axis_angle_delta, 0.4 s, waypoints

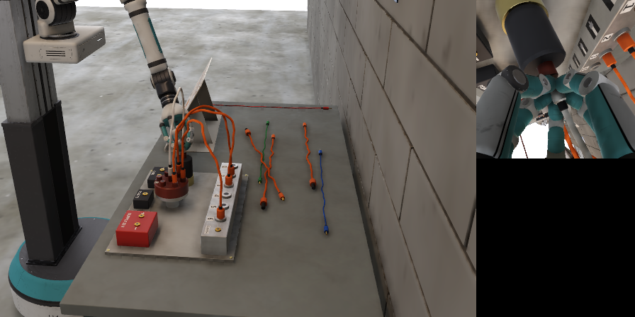R 601 -389 132, 36 -61 -71, 39 -59 70, 14, tips 0 -13 144, 11 -2 145, 10 12 145, -9 14 146, -11 -2 145. Base. Camera 933 -1946 832, -9 90 -42, 100 10 0

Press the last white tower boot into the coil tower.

position: 0.0 -0.1 -0.9; rotation: 0.85 0.52 0.01 0.4; gripper: 1.7; thumb: 0.0 2.1 -1.6; index: -3.5 1.0 -3.2; middle: -2.2 -3.0 -3.0; ring: 2.2 -3.1 -3.0; little: 3.5 0.9 -3.1
base: 0.0 0.0 0.0
